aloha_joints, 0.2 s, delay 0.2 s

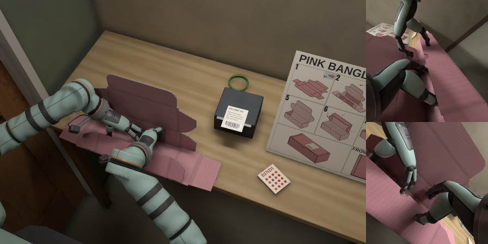R joints 41 22 -44 114 29 -109 93, 504 -51 825, 24 0 -97, 97 0 24, 52, tips 12 9 104, 18 74 105, 3 74 105. L joints 48 27 -31 89 90 -87 -10, 517 53 793, 2 -2 -100, -22 98 -2, 81, tips 13 7 104, 18 -86 105, 2 -87 105. Torso joints 202. Base. Camera 70 -379 1743, 49 26 -83, 40 -92 -5
[0.834, 0.472, -0.542, 1.545, 1.568, -1.524, -0.182, 1.00, 0.013, 0.007, 0.104, 0.018, -0.086, 0.105, 0.002, -0.087, 0.105, 0.708, 0.381, -0.774, 1.987, 0.511, -1.896, 1.617, 0.65, 0.012, 0.009, 0.104, 0.018, 0.074, 0.105, 0.003, 0.074, 0.105, 0.202, 0.000, 0.000, 0.000]

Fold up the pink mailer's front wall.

[0.837, 0.465, -0.555, 1.525, 1.566, -1.532, -0.188, 0.81, 0.013, 0.002, 0.104, 0.018, -0.086, 0.105, 0.007, -0.084, 0.106, 0.708, 0.387, -0.786, 1.973, 0.489, -1.870, 1.621, 0.67, 0.017, 0.007, 0.105, 0.018, 0.074, 0.105, 0.003, 0.074, 0.105, 0.201, 0.000, 0.000, 0.000]
